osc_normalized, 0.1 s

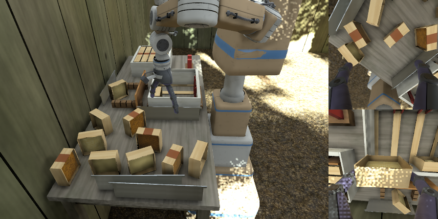R 390 -247 252, 0 -6 -100, 0 100 -6, 102, tips 0 -60 147, 0 59 147. L 338 309 271, 0 0 -100, 70 -72 0, 126, tips 0 75 146, 0 -74 147. Base. Camera 256 993 728, 10 -81 -58, -100 -9 -4

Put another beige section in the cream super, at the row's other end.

[0.030, 0.005, -0.039, -0.001, 0.001, 0.014, -0.39, 0.000, 0.000, 0.000, 0.000, 0.000, 0.000, 0.000, 0.000, 0.000, 0.000, 0.000, 0.000, -1.00, 0.000, 0.000, 0.000, 0.000, 0.000, 0.000, 0.000, 0.000, 0.000]
